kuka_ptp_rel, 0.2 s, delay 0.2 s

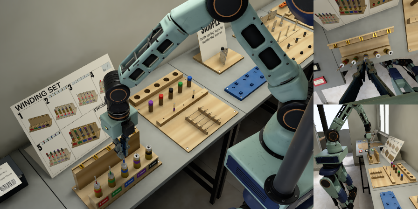R joints -36 37 23 104 -20 43 59, 323 396 173, 1 1 -100, 18 -98 0, 5. Torso joints 428. Base. Camera -303 677 1049, 60 -39 -70, -54 -84 1

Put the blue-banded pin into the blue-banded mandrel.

PTP_REL {A1 -0.12, A2 0.26, A3 -0.11, A4 -0.02, A5 -0.11, A6 -0.22, A7 0.11}
GRIP(0.0)
